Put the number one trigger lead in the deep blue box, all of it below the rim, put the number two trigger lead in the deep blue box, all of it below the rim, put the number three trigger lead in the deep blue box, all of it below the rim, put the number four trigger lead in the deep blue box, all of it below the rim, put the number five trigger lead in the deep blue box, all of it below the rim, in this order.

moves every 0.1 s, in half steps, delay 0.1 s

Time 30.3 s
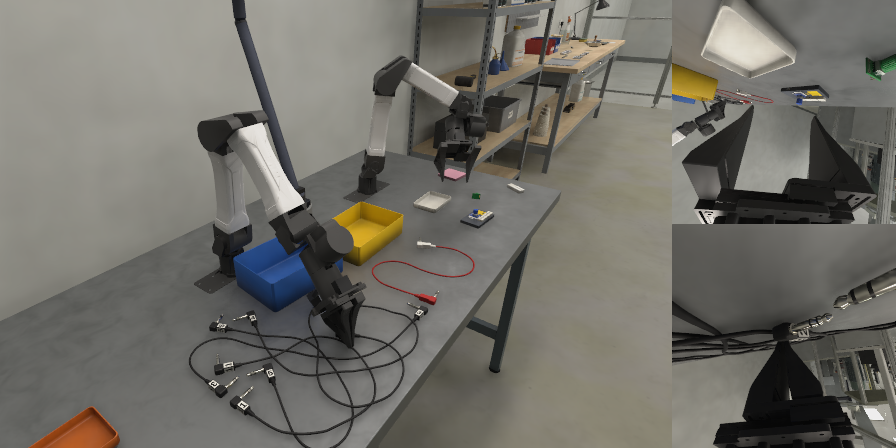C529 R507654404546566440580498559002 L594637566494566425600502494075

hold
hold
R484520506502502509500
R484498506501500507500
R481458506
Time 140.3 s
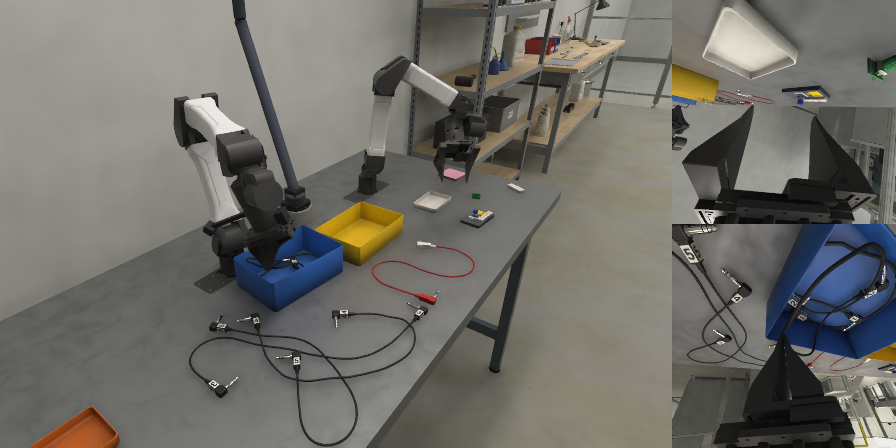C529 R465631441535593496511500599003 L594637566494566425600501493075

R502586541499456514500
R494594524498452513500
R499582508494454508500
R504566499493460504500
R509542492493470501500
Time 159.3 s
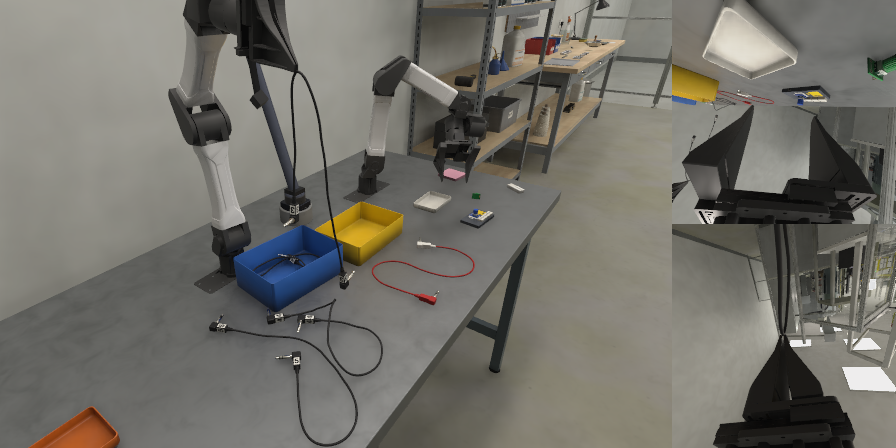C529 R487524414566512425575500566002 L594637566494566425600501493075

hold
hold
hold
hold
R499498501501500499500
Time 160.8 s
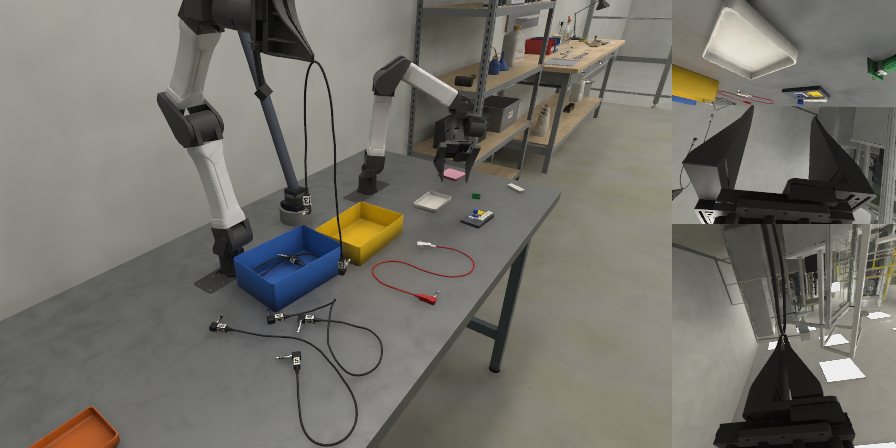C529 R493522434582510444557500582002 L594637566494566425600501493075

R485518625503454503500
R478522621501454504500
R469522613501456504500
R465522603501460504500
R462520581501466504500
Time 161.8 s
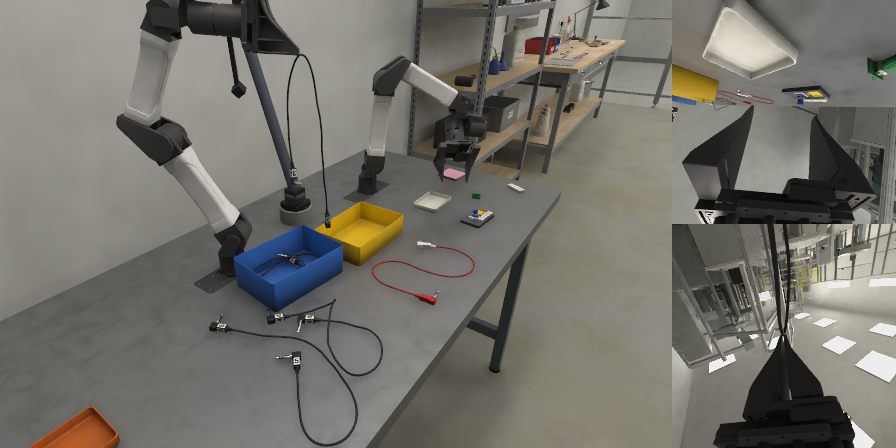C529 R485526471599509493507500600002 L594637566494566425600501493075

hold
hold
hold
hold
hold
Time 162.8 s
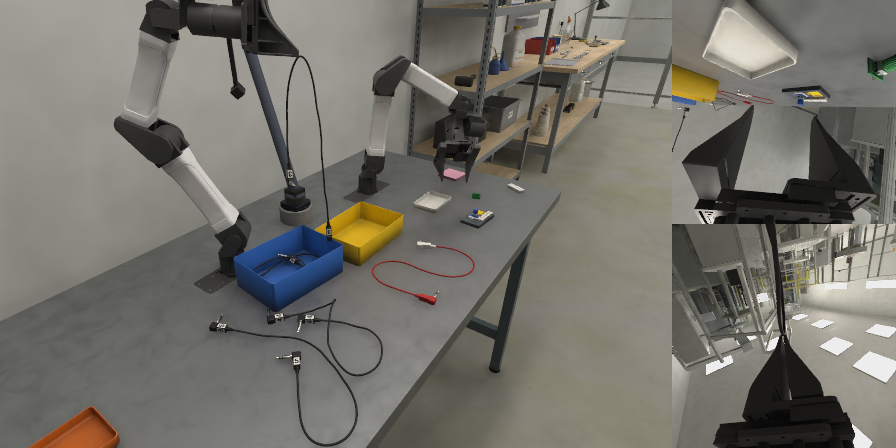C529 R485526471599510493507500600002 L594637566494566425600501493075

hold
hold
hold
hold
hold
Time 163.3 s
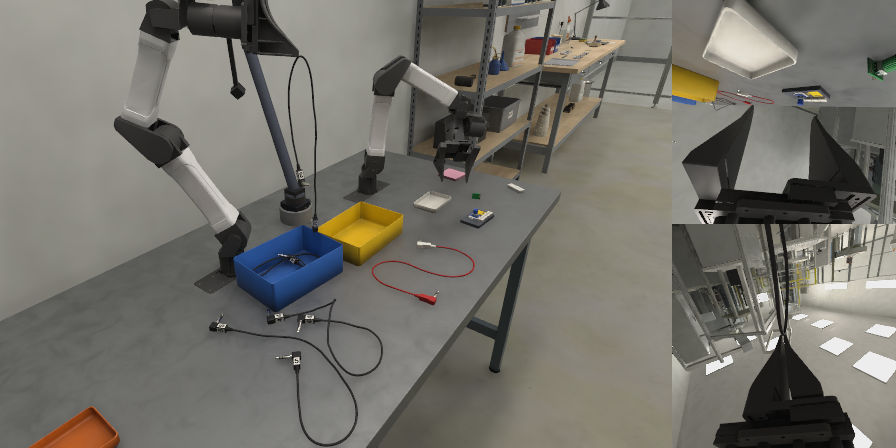C529 R485526471599510493507500600002 L594637566494566425600501493075

hold
hold
hold
hold
hold
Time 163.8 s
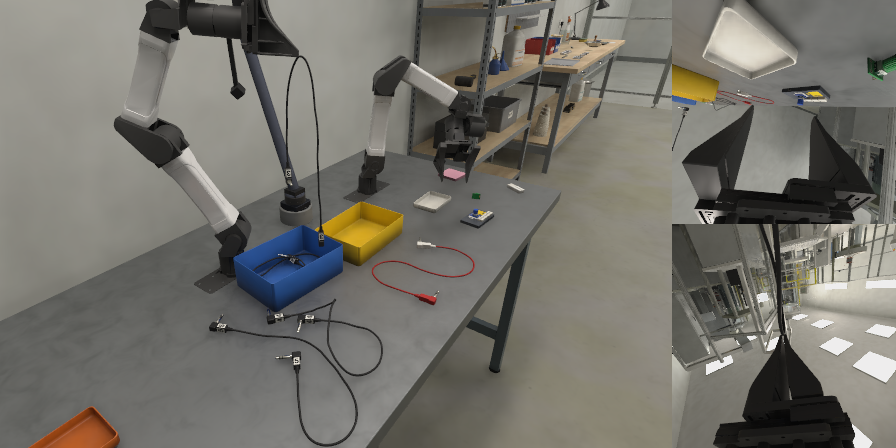C529 R485526471599510493507500600002 L594637566494566425600501493075

hold
hold
hold
hold
hold
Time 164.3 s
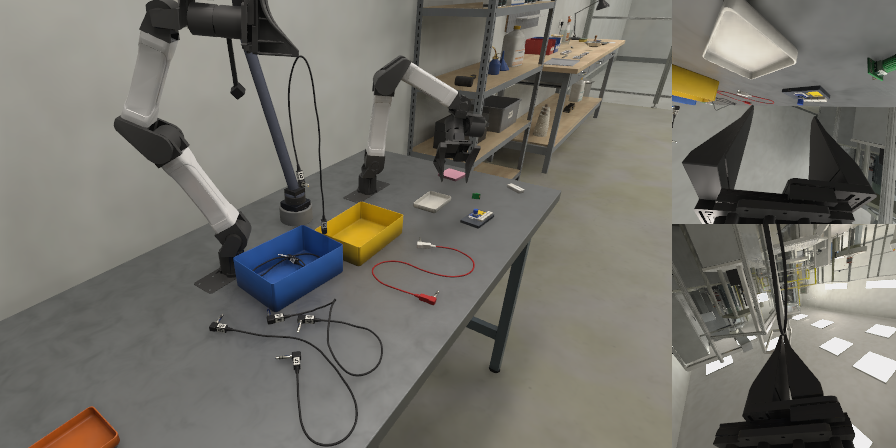C529 R485526471599510493507500600002 L594637566494566425600501493075

hold
hold
hold
hold
hold
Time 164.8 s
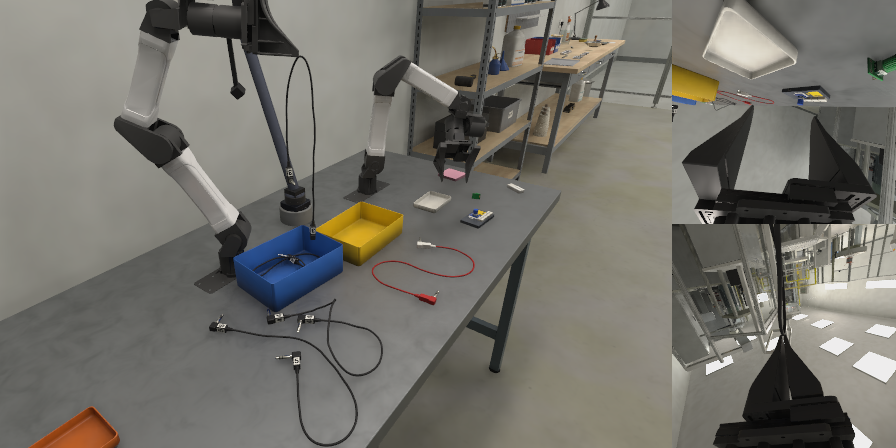C529 R485526471599510493507500600002 L594637566494566425600501493075

hold
hold
hold
hold
hold
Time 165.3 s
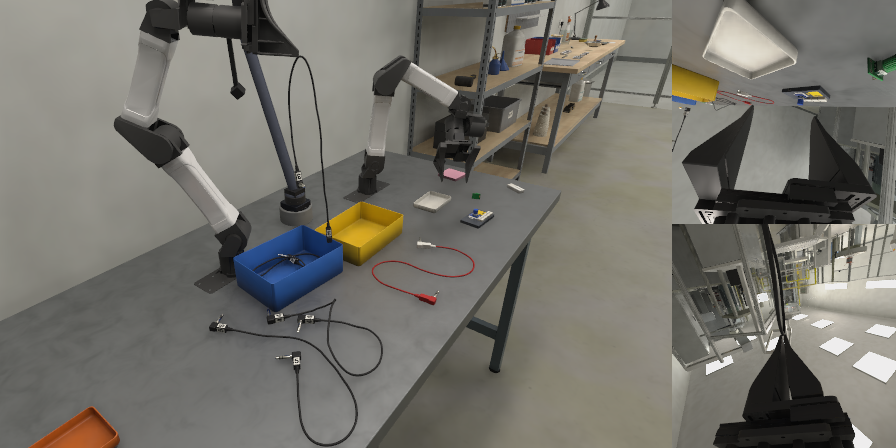C529 R485526471599510493507500600002 L594637566494566425600501493075

hold
hold
hold
hold
hold
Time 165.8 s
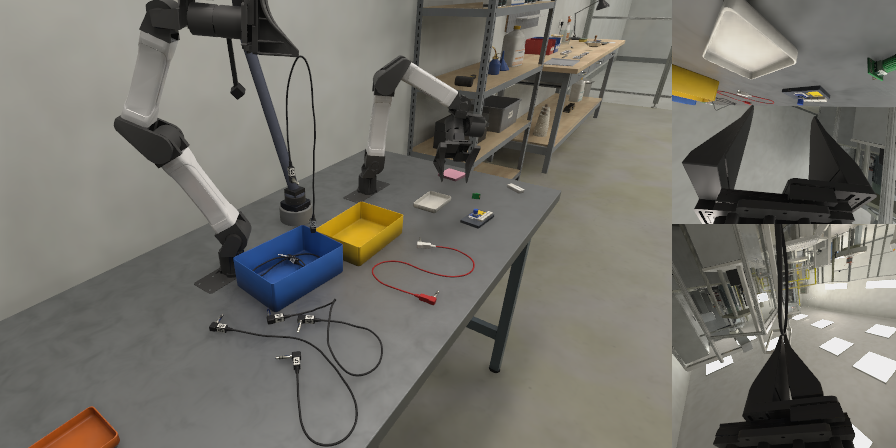C529 R485526471599510493507500600002 L594637566494566425600501493075

hold
hold
hold
hold
hold
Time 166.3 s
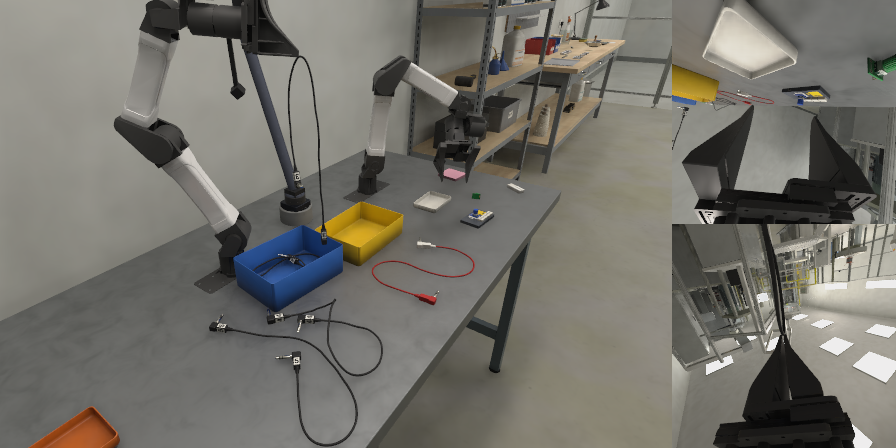C529 R485526471599510493507500600002 L594637566494566425600501493075

hold
hold
hold
hold
hold
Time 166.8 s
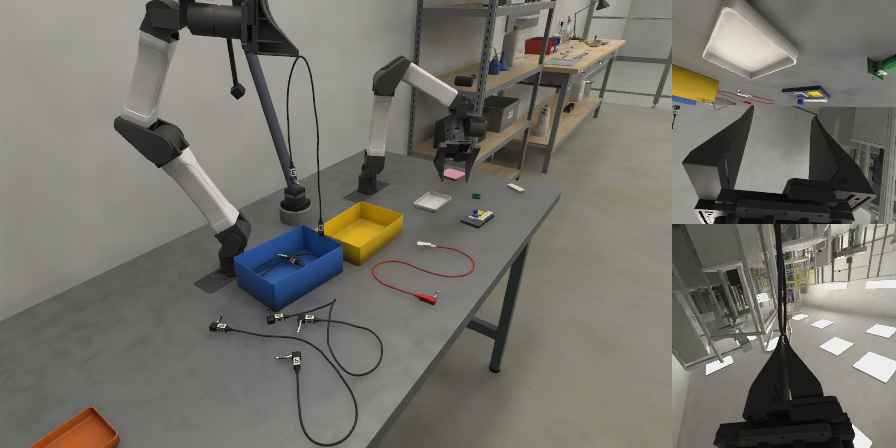C529 R485526471599510493507500600002 L594637566494566425600501493075

hold
hold
hold
hold
hold
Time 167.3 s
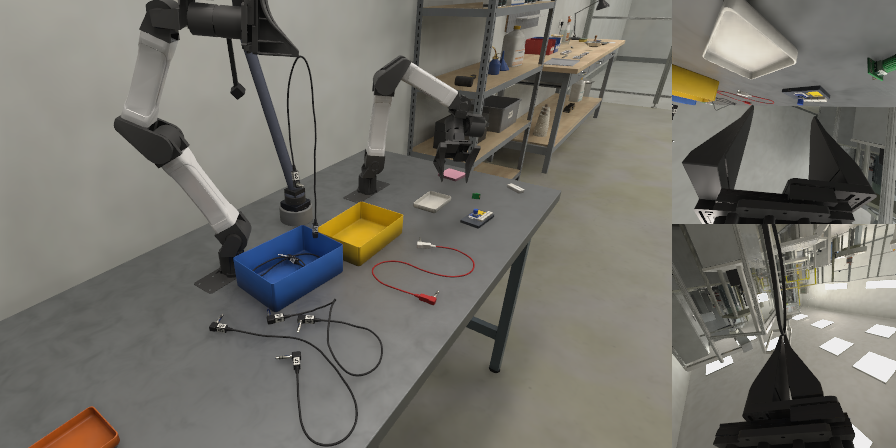C529 R485526471599510493507500600002 L594637566494566425600501493075

hold
hold
hold
hold
hold
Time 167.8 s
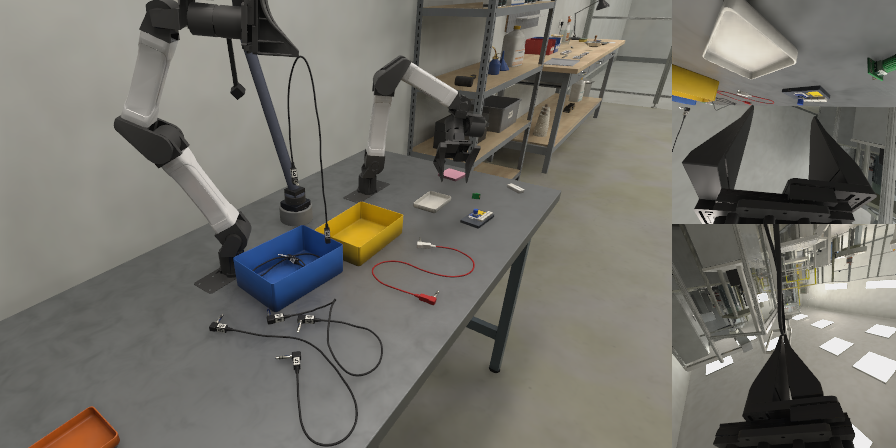C529 R485526471599510493507500600002 L594637566494566425600501493075

hold
hold
hold
hold
hold
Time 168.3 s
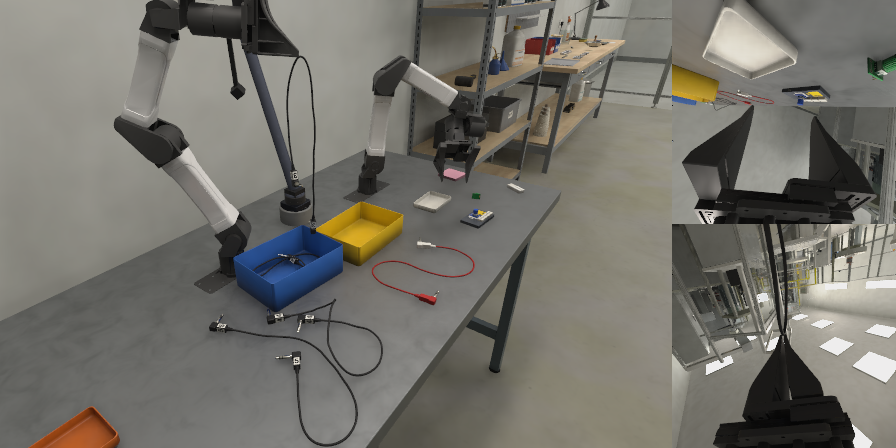C529 R485526471599510493507500600002 L594637566494566425600501493075

hold
hold
hold
hold
hold
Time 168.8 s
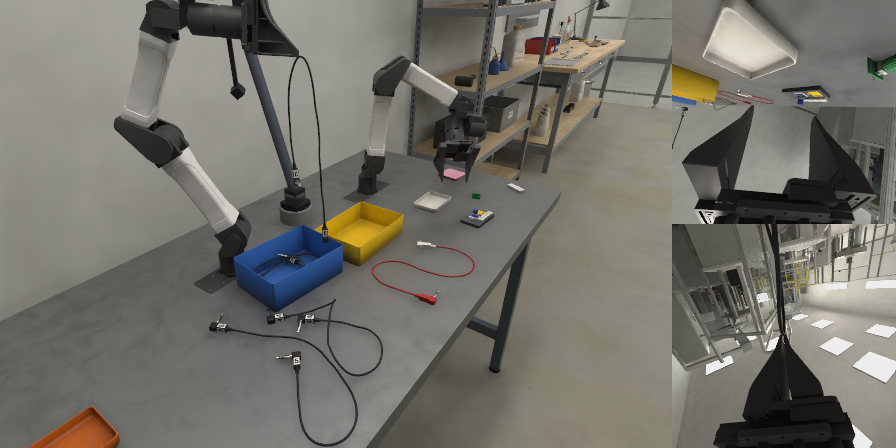C529 R485526471599510493507500600002 L594637566494566425600501493075

hold
hold
hold
hold
hold
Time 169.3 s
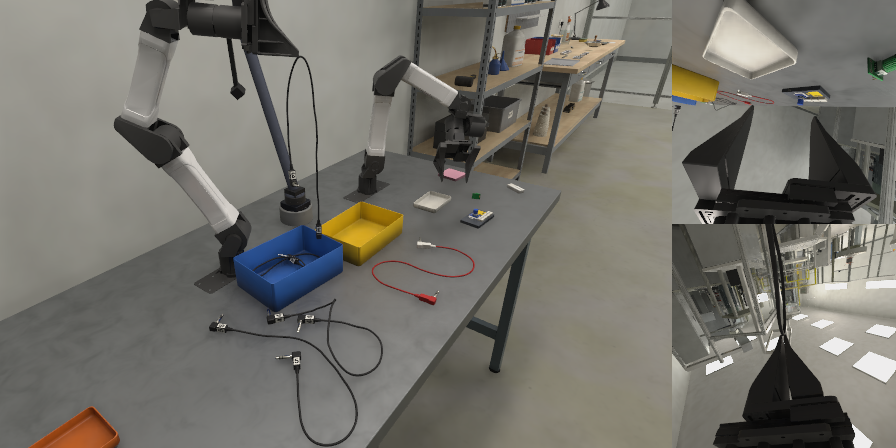C529 R485526471599510493507500600002 L594637566494566425600501493075

hold
hold
R492526475503516516500
R481548448505532530500
R465568406510560539500
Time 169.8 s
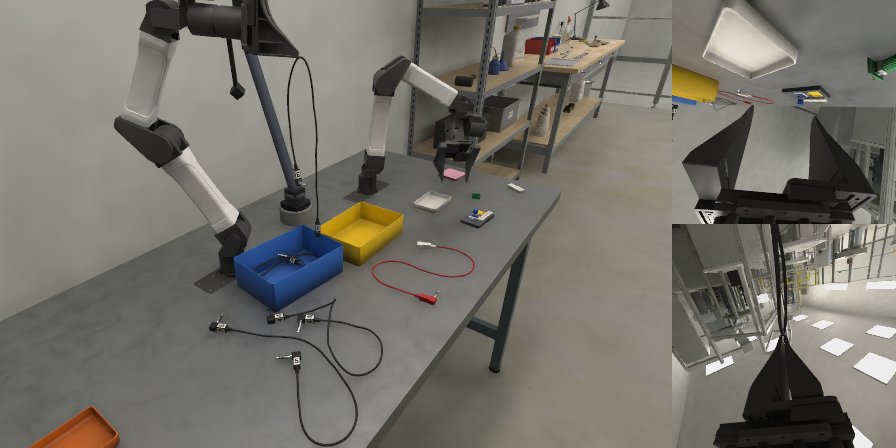C529 R484527470599512491509501600002 L594637566494566425600501493075

R447580373515582538500
R420582358519598534500
R398574360518604527500
R402578416518578524500
R430588490519534521500
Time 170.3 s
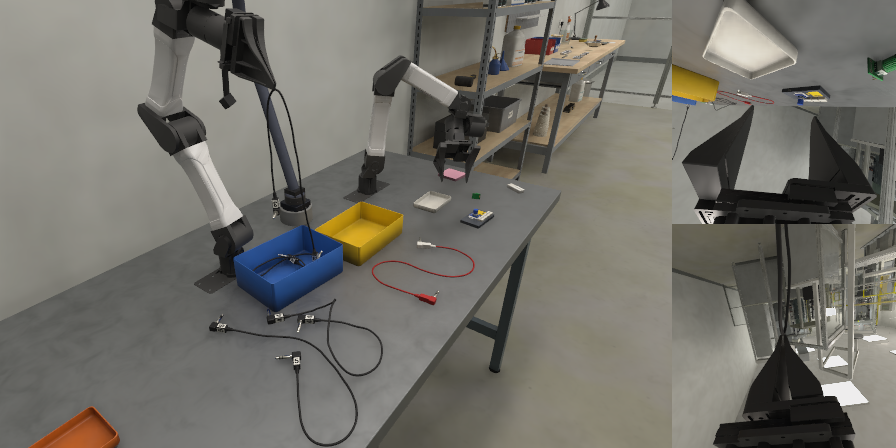C529 R473538444574531440563500578002 L594637566494566425600501493075

R478602562519480521500
R519608606519440521500
R553600629517414522500
R573590628515408526500
R591578603512410532500
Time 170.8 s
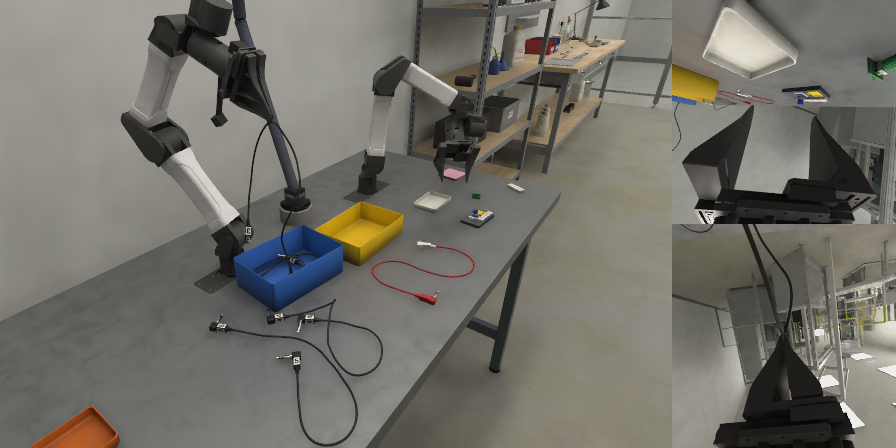C529 R472555458581546463541500591002 L594637566494566425600501493075

R604566584509410532500
R614560578504404526500
R618562588502396517500
R614578605499406508500
R605594616499428499500
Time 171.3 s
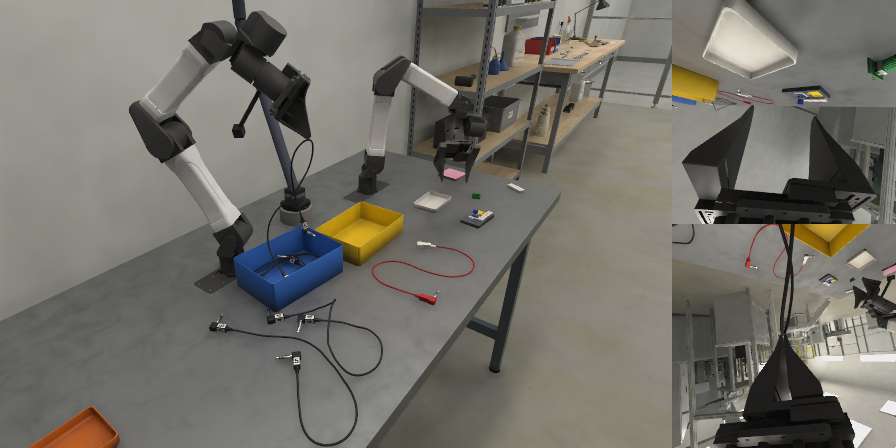C529 R490570472576565507492498600002 L594637566494566425600501493075

R603612620499456493500
R603620614499484487500
R608624605498506483500
R613616598500518479500
R612596582503524476500
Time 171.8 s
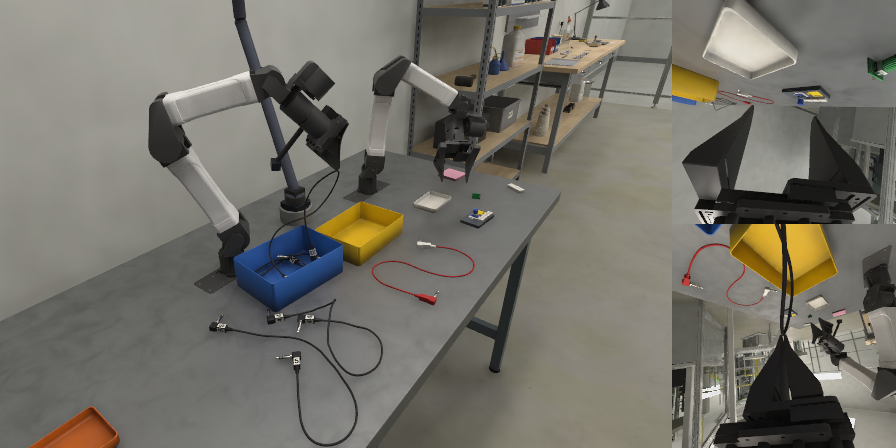C529 R504599497566570527463499593002 L594637566494566425600501493075

R605574567
R582540542
R560508522
hold
hold
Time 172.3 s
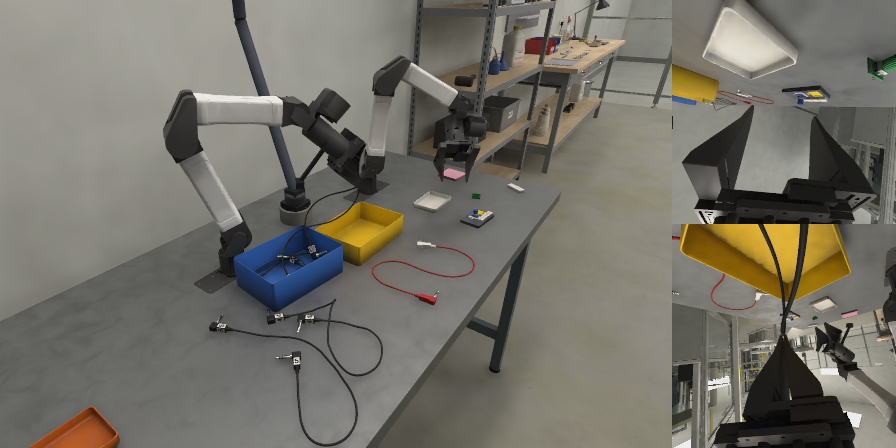C529 R515610505572566523470500595002 L594637566494566425600501493075

hold
hold
hold
hold
hold
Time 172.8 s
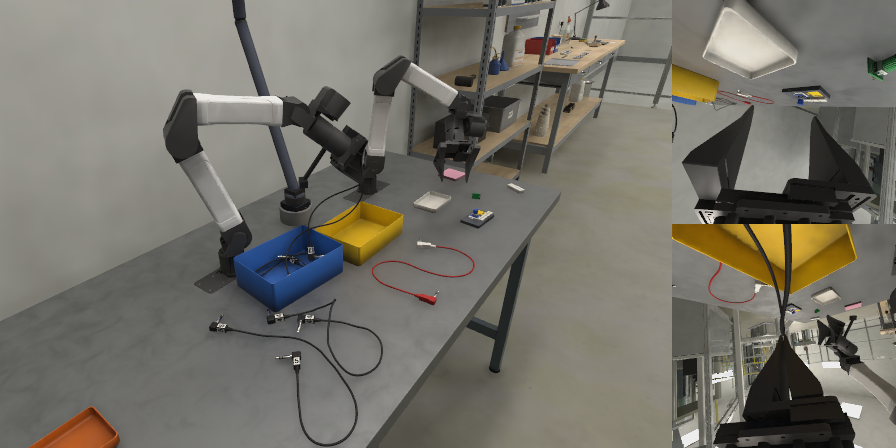C529 R517608505574563522471500596002 L594637566494566425600501493075

hold
hold
hold
hold
hold
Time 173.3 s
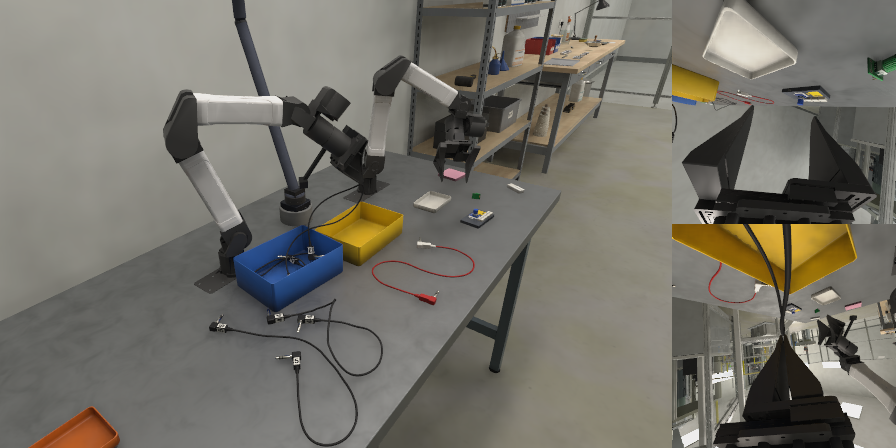C529 R517608505574563522471500596002 L594637566494566425600501493075

hold
hold
hold
hold
hold
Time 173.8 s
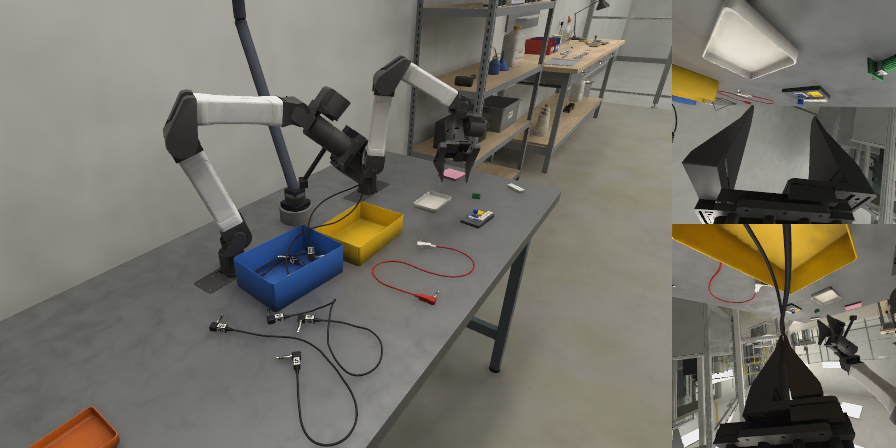C529 R517608505574563522471500596002 L594637566494566425600501493075

hold
hold
hold
hold
hold
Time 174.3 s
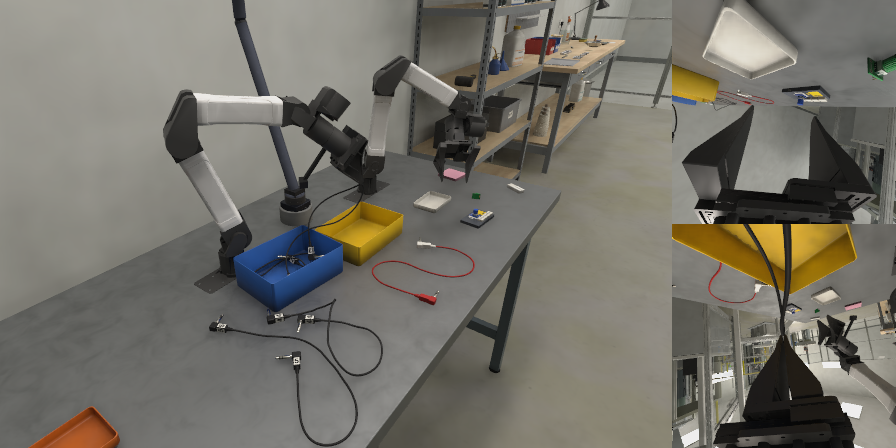C529 R517608505574563522471500596002 L594637566494566425600501493075

hold
hold
hold
hold
R513504499501500499500
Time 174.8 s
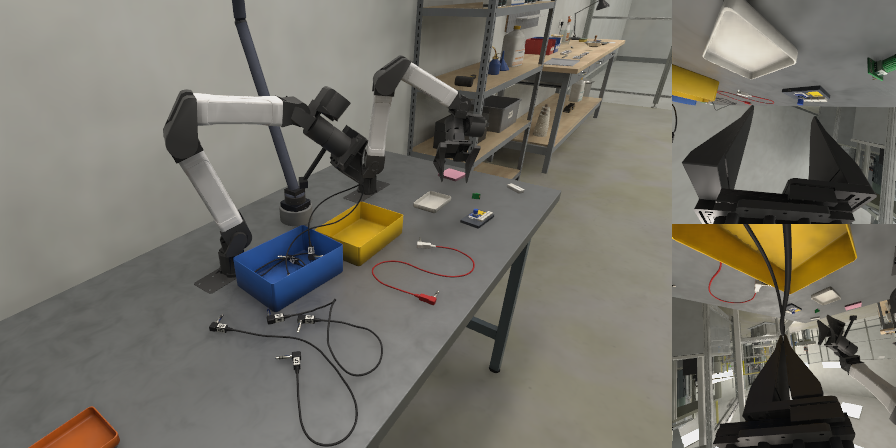C529 R517608505574563522471500596002 L594637566494566425600501493075

R520500498503496497500
R536494495503488495500
R551488495505480493500
R564478497504472489500
R571466502505466485500
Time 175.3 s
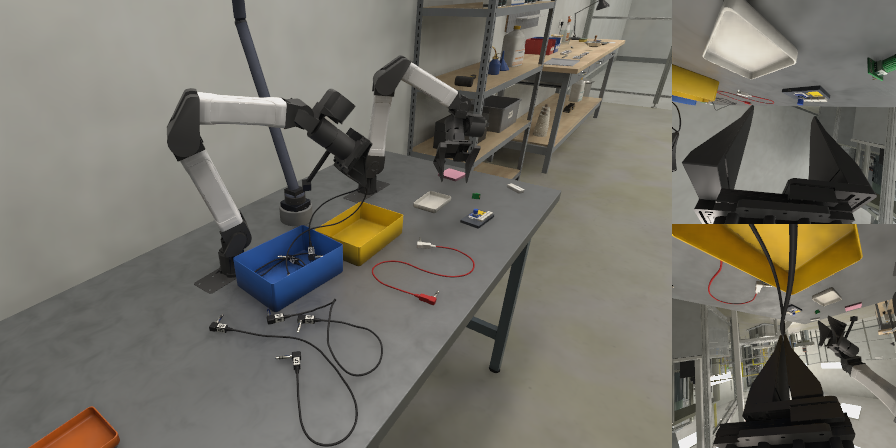C529 R520610503573564524470499595002 L594637566494566425600501493075

R565458507505464482500
R553460512504468483500
R536468514
hold
R518480511502488490500
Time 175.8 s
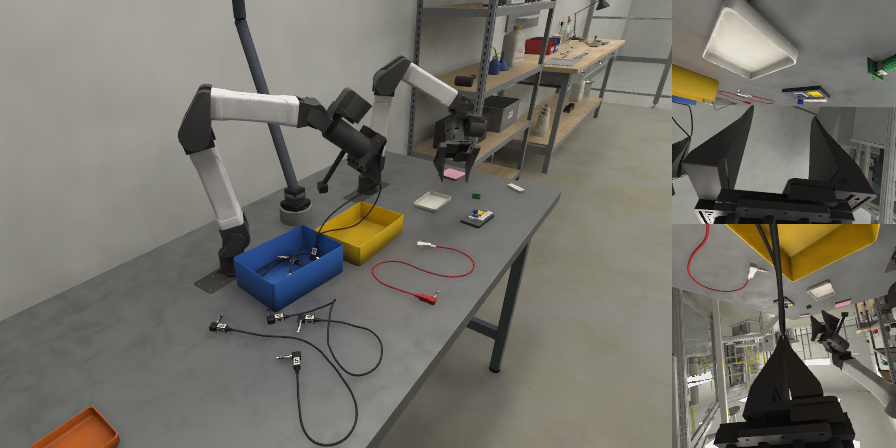C529 R528606502571560536456499590002 L594637566494566425600501493075

hold
hold
hold
R517484504
hold
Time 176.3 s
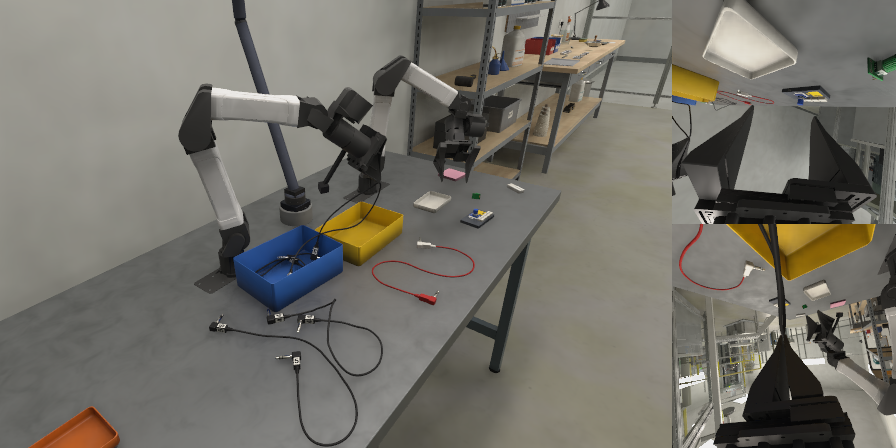C529 R528606503571560537454499589002 L594637566494566425600501493075

hold
hold
hold
hold
hold
